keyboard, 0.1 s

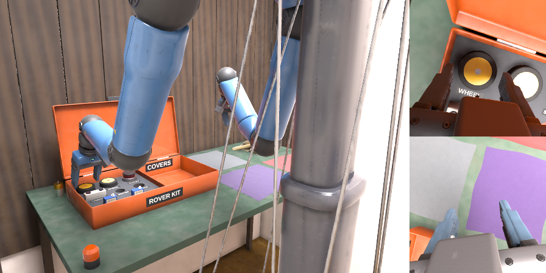R 129 248 1246, 21 88 43, 90 0 -44, 63. L -423 406 998, -27 93 26, 68 0 73, 69. Base. Camera 492, 0 24 97, 100 -1 0

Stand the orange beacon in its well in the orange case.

L> d6 r7 s15
